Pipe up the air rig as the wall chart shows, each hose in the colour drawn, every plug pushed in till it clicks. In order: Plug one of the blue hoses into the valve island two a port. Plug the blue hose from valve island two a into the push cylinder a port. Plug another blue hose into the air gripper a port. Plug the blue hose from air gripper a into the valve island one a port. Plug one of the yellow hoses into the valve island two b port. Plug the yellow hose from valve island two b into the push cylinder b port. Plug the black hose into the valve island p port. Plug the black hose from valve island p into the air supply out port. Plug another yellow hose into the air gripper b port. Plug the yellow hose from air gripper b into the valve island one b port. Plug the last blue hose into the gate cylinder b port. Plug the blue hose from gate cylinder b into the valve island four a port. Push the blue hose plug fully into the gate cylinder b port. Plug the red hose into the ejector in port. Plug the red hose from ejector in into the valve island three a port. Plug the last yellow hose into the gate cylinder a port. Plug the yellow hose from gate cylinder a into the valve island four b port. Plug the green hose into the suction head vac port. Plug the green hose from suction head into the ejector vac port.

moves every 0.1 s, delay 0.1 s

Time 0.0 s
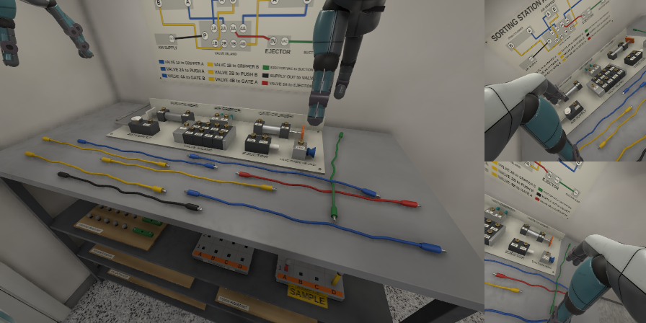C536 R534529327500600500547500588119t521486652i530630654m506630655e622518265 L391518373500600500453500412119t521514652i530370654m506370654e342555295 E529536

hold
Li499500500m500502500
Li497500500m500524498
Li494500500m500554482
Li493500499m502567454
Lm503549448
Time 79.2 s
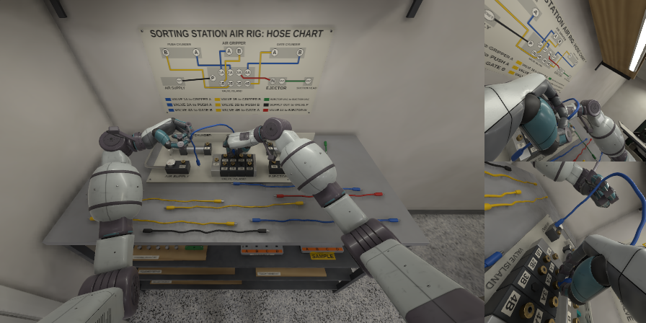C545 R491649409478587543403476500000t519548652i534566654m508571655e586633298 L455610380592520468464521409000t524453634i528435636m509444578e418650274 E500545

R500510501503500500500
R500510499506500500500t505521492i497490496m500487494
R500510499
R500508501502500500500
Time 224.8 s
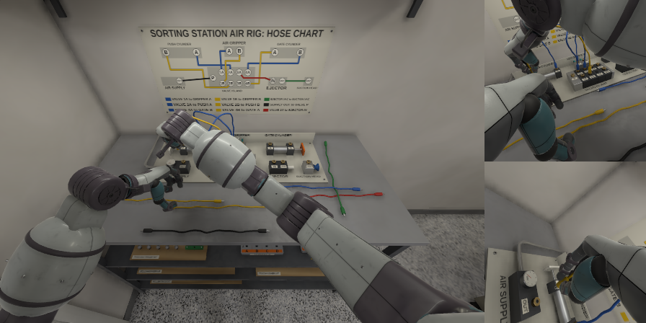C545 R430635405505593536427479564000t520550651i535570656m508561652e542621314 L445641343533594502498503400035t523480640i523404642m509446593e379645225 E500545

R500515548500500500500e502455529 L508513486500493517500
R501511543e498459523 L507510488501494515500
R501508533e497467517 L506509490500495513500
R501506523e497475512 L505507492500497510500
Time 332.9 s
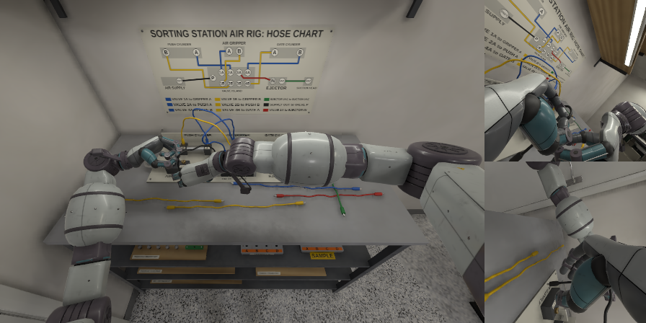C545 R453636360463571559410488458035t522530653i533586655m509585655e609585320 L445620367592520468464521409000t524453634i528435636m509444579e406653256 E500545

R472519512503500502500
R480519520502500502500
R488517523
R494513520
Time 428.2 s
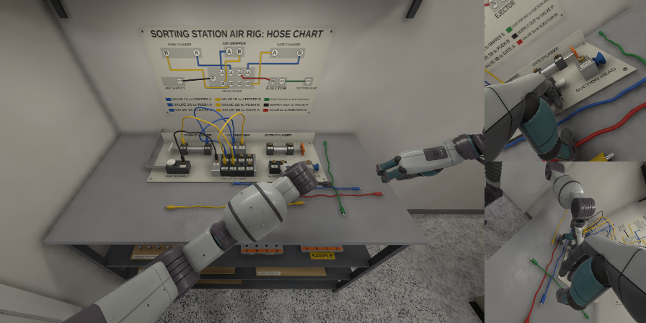C545 R623622350505593537400502508024t522536653i533580655m509580655e674543227 L548669375501600508504508400028t524475633i524406635m509446593e454648285 E500545

Li500499500
Li500499500
Li500499500
L499500503t500497500i500503500
L499497502497500501500t500494500i501507500
L499496502t500490500i501510500
Lt500490500i501511500
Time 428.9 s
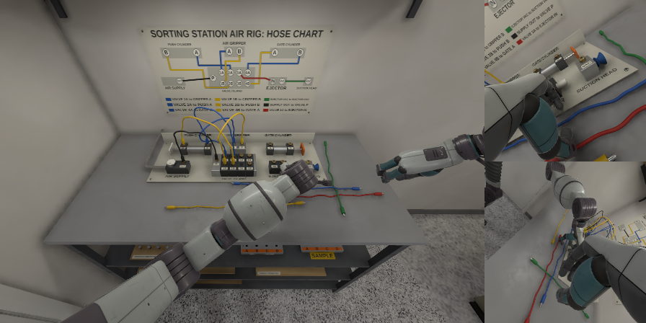C545 R623622350505593536400502508024t522536653i533580655m509580655e674543227 L548668375500600506503506400022t524471633i525412635m509446593e454647286 E500545

Lt500498499i500503499m500500498
L500499499t500506500i500501500m500500499
Lt500504500i500502500
Lt500499501m500500501
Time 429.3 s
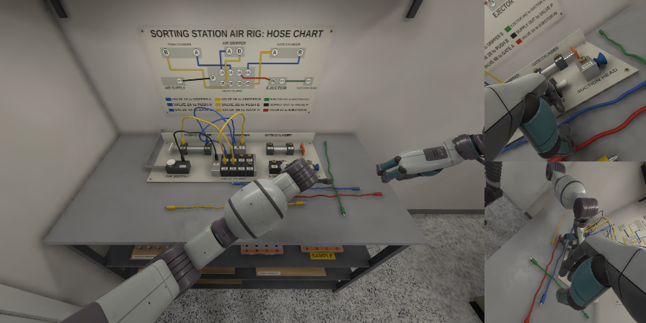C545 R623622350505593537400502508024t522536653i533580655m509580655e674543227 L548668375500600505504505400016t524469633i526418635m509446592e455647286 E500545

L500501500
L500503500t500496500
L500505500t500497499i500503499
L500506500t501490496i502510496m500500497
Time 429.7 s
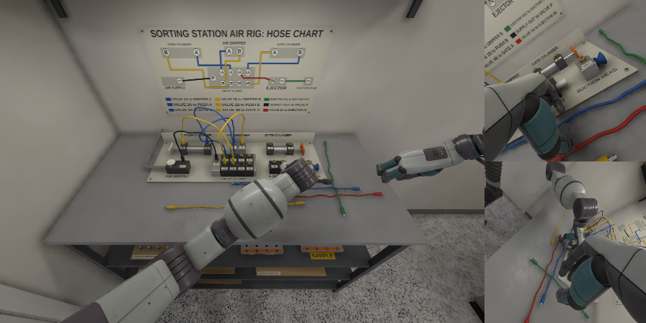C545 R623622350505593536400502508024t522536653i533580655m509580655e674543227 L548669375500600505504505400012t524465633i526421635m509446593e455647286 E500545

L500506500t500499500i500499500m500499500
L500506500t500500501m500500501
L500506500
L500506500i499495503
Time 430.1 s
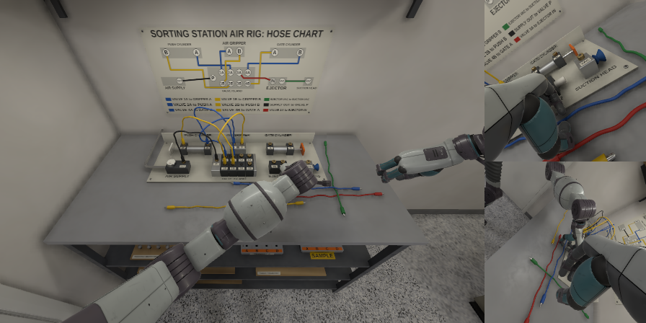C545 R623622350505593537400502508024t522536653i533580655m509580655e674543227 L548671375500600506504506400007t524462633i527424633m509446593e455648285 E500545

L500507500
Li499495504
Li499494504
hold
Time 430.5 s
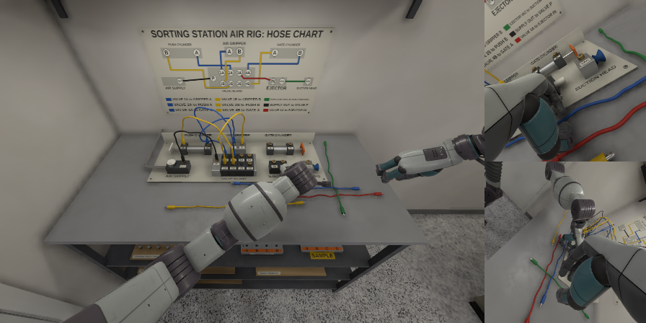C545 R623622350505593536400502508024t522536653i533580655m509581655e674543227 L548671376500600507504507400007t524463633i527424633m509446593e455648285 E500545

Li498493505
Li498493505
L500501501500500500500i498492505
Li498492505
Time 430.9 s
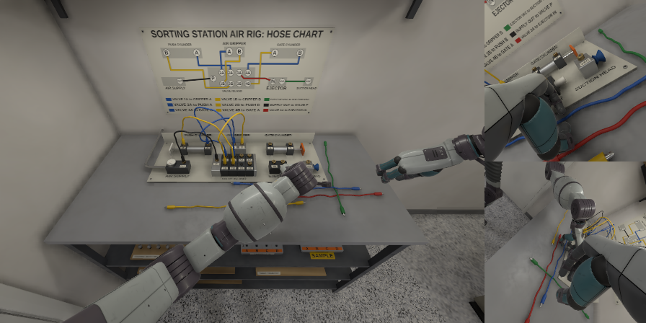C545 R623622350505593537400502508024t522536653i533580655m509581655e674543228 L548670376500600507504507400008t524463633i526423634m509446593e454648285 E500545

Li498492504
hold
L500501501500500500500
hold
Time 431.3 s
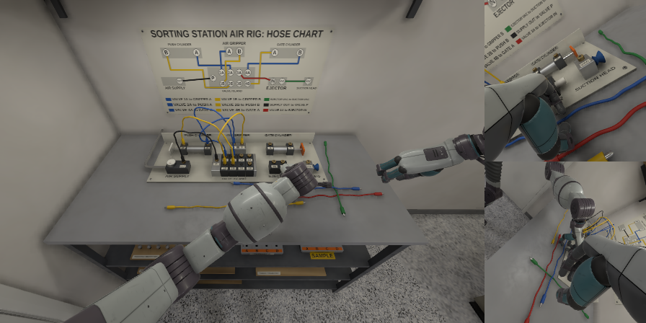C545 R623622350505593537400502508024t522536653i533580655m509581655e674543227 L548670375500600508504508400009t524463633i526422636m509446593e454648285 E500545

hold
Li499493502
hold
Lt500503500i499490501
Lt500507500i498485500
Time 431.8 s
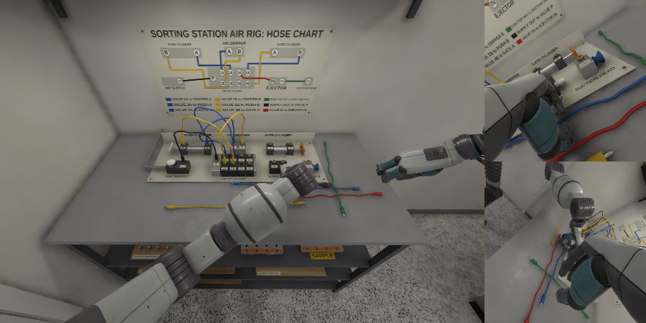C545 R623621350505593537400502508024t522536653i533580655m509580655e674543227 L548670375501600508503508400009t524463633i526421636m509446593e454648285 E500545

Lt500510501i498481500
L500500503t500511500i497477500
Lt500509500i497477501
Lt500506499i497477501
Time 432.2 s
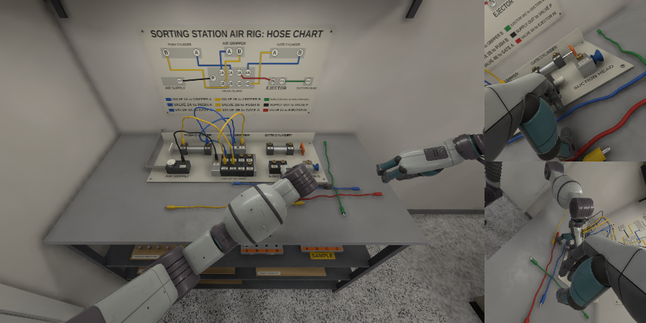C545 R623621350505593537400502508024t522536653i533580655m509580655e674543227 L548671374500600507503507400023t524474634i526415633m509446593e454649284 E500545

Li497477502
Li497477503
Li497476503
Lt500500501i497475503
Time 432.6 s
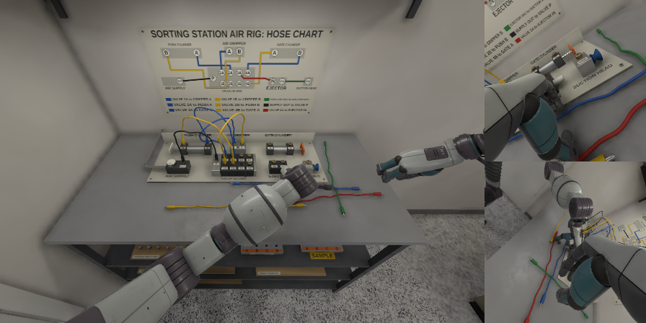C545 R623621350505593537400502508024t522536653i533580655m509580655e674543227 L548671373500600507503507400028t524478633i525413632m509446593e454649284 E500545

Lt500499500i496474503
Li496474503
Lt500498500i496473503
Li496472503
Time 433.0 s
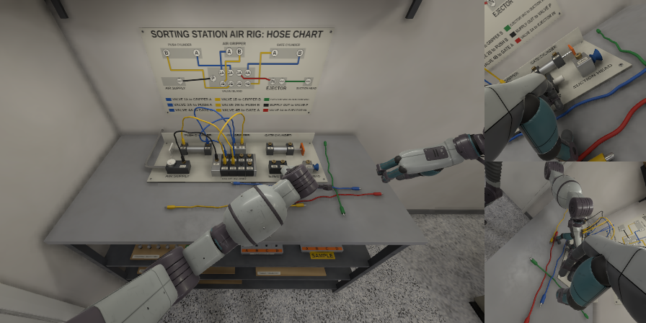C545 R623621350505593537400502508024t522536653i533580655m509580655e674543228 L548671373500600507503507400027t524477633i525412633m509446593e454649284 E500545

hold
Lt500499500i496471503
Li497478504
L498496511499499500500t500496500i499497503
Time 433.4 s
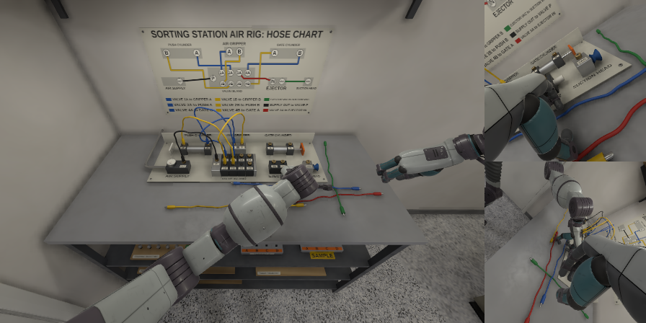C545 R623621350505593537400502508024t522536653i533580655m509581655e674543228 L548671373500600507503507400026t524475633i525412634m509446593e454649284 E500545

L498494512498499501500t500493500i500504502
L498494512t500490500i500503501
L499498505499500500500t500491500i501505500
Lt500496500i501506499
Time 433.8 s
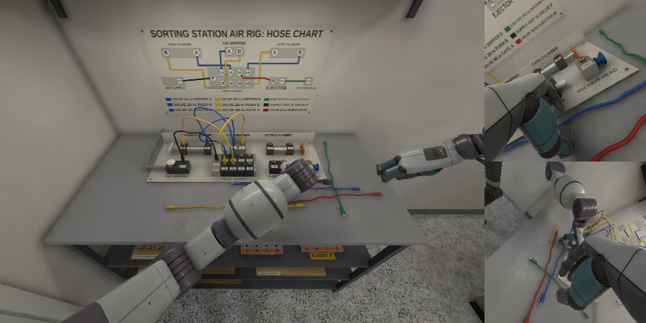C545 R623622350505593536400502508024t522536653i533580655m509580655e674543227 L548669376500600506504506400016t524467633i525416636m509446593e455647285 E500545

Lt500501500
Lt500501500i500503500
Lt500499500
L500501500t500501500
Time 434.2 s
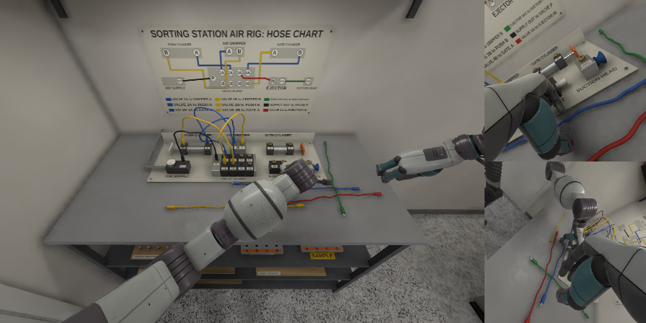C545 R623622350505593536400502508024t522536653i533580655m509580655e674543227 L548669376500600506503506400012t524466633i526420635m509446593e455647286 E500545

L500503500t500497498i501504498m500500498
L500505500t500499500i500501500m499500500
L500505500t500498499i500502499m500500499
L500506499t500496499i500503499m500500497
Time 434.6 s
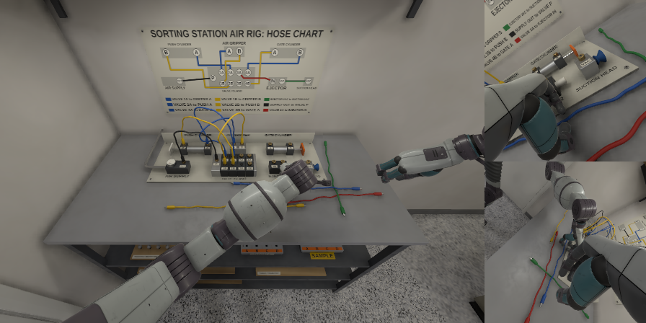C545 R623622350505593536400502508024t522536653i533580655m509580655e674543227 L548670376500600506503506400009t524464633i526423634m508446592e455648285 E500545

L500508499t500499500i500498501m500500501
L501509499t500500501i500497503m500500501
L501510499i499496504
L501510499
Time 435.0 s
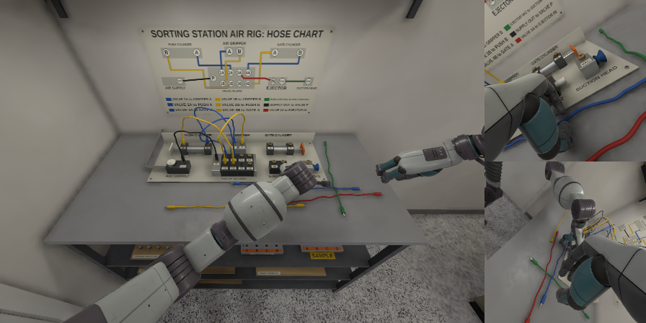C545 R623622350505593536400502508024t522536653i533580655m509580655e674543227 L548671376500600507504507400007t524462633i527423632m509446593e455648285 E500545

Li499495505
Li499495505
Li499495506
Rt500499500i500501500m501501500 Lt500499500i499495505
Rt500496500i500505500m501504500 L500511500t500495500i500500503
Rt500492500i500508500m500508500 Li500502502
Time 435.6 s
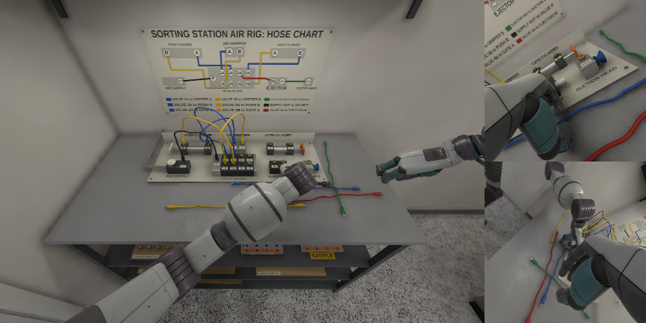C545 R623622350505593536400502508024t522535653i533580655m509581655e674543228 L548670376501600508504508400008t524463633i526422633m509446593e455648285 E500545

Rt500491500i500509500m500509500 Lt500495500
Lt500497500i500502502
Lt500497500i500502502
hold
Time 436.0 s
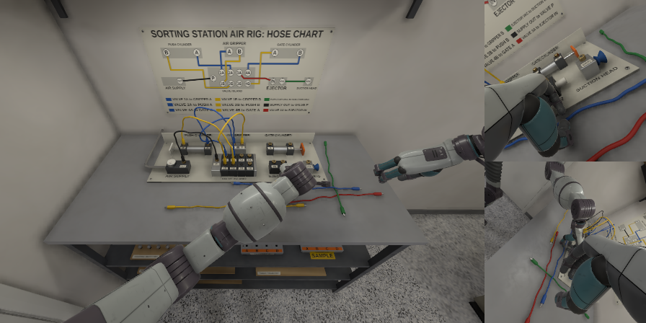C545 R623622350505593536400502508042t521527653i533589655m509590655e674543227 L548670376501600508504508400001t524457633i527424633m509446593e454648285 E500545

Lt500497500
Lt500497500
Lt500497500
Lt500497500
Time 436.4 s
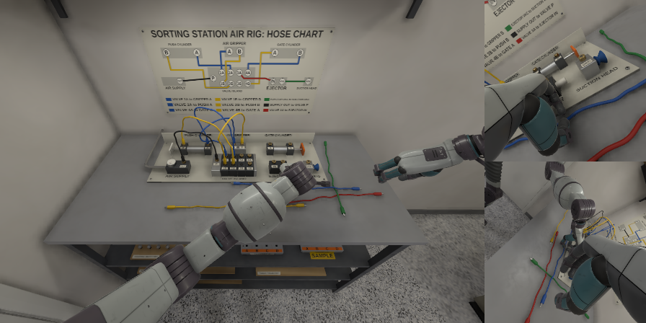C545 R623622350505593536400502508044t521526653i533590655m509591655e674543227 L548670376501600508504508400000t524454633i527425633m509446593e454648285 E500545

Lt500497500i500497503
Lt499496500i499497503
hold
Lt500496500i499497503
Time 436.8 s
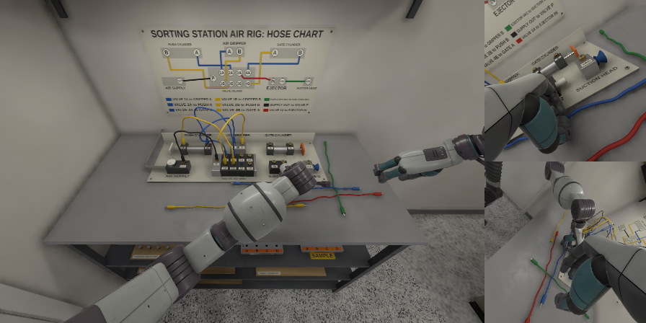C545 R623622350505593536400502508044t521526653i533590655m509591655e674543227 L548670376501600508504508400000t524450633i527424633m509446593e455648285 E500545

Lt500496500
Lt500496500
Lt501498498i500501501
Lt502491494i501508498m500500497
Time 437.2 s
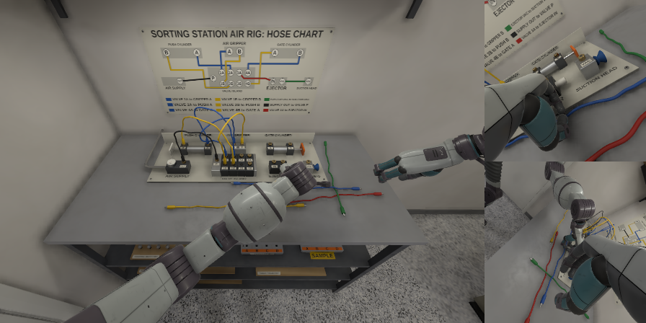C545 R623622350505593537400502508044t521526653i533590655m509591655e674543227 L548670376501600508504508400000t524445633i527423633m509446593e454648285 E500545

Lt503484489i503516494m500501496
Lt503482488i503519493
Li503516494m500500496
Lm500500496
